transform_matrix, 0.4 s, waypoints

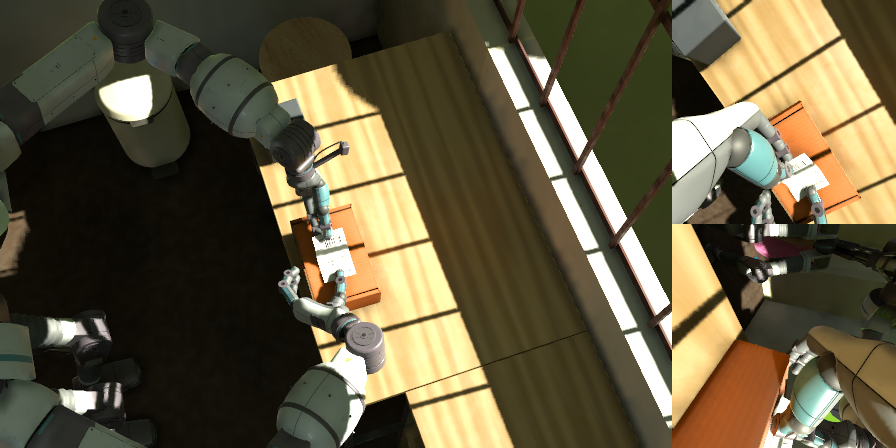R 704 -61 852, 29 86 -42, -95 30 -5, 80, tips 15 8 153, 30 108 155, 6 108 154. L 752 31 891, 1 -82 -57, 2 -57 82, 0, tips 22 -48 153, 30 -64 154, 6 -65 154. Base. Camera 618 -683 2644, 9 38 -92, 96 -29 -3
right matrix: -0.086 -0.953 0.292 0.704 -0.414 0.301 0.859 -0.061 -0.906 -0.047 -0.421 0.852; gripper: 0.080; thumb: 0.015 0.008 0.153; index: 0.030 0.108 0.155; middle: 0.006 0.108 0.154
left matrix: 1.000 0.018 0.013 0.752 0.021 -0.571 -0.821 0.031 -0.007 0.821 -0.571 0.891; gripper: 0.000; thumb: 0.022 -0.048 0.153; index: 0.030 -0.064 0.154; middle: 0.006 -0.065 0.154
base: 0.000 0.000 0.000

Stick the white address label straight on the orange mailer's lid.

right matrix: -0.121 -0.954 0.274 0.705 -0.416 0.299 0.859 -0.059 -0.901 -0.010 -0.433 0.842; gripper: 0.079; thumb: 0.044 0.009 0.153; middle: 0.006 0.107 0.154
left matrix: 1.000 0.019 0.012 0.753 0.021 -0.571 -0.821 0.031 -0.009 0.821 -0.571 0.890; thumb: 0.022 -0.046 0.153; index: 0.030 -0.066 0.154; middle: 0.006 -0.067 0.154
